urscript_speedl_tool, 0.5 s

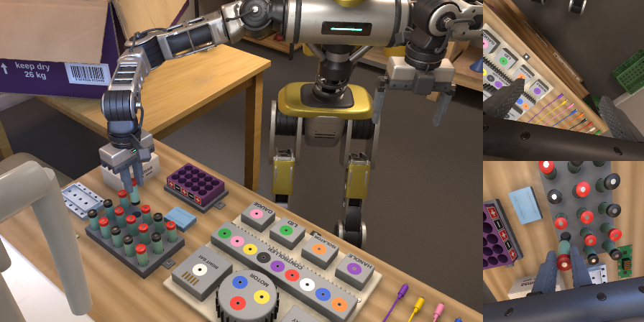R -244 671 771, 0 100 0, -63 0 -78, 20. L 334 475 750, 0 100 0, 100 0 -7, 110. Base. Camera 797, 0 62 79, 100 -1 0

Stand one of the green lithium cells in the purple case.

speedl(in_tool([-0.008, -0.192, -0.062, 0.00, 0.01, 0.00]), a=5) # right
rq_move(223) # right
speedl(in_tool([0.000, 0.000, 0.000, 0.00, 0.00, 0.00]), a=5) # left
rq_move(0) # left
set_base([0.000, 0.000, 0.000])
